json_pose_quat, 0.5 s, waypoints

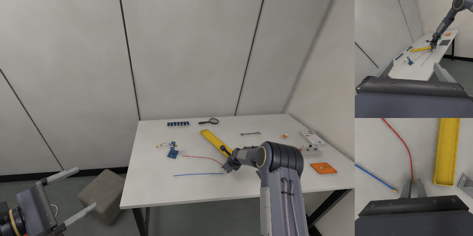R 674 -298 21, 47 3 -88, 63 -71 31, 15. L 313 272 363, 74 -65 -19, -66 -63 -41, 110. Camera 62 0 764, 84 0 -54, 0 -100 0
{"right": {"position": [0.674, -0.298, 0.021], "rotation": [0.078, 0.897, 0.370, 0.228], "gripper": 0.015}, "left": {"position": [0.313, 0.272, 0.363], "rotation": [0.095, 0.647, -0.418, 0.631], "gripper": 0.110}}

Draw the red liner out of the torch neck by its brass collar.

{"right": {"position": [0.662, -0.299, 0.065], "rotation": [0.078, 0.898, 0.369, 0.227], "gripper": 0.035}, "left": {"rotation": [0.094, 0.647, -0.418, 0.631]}}
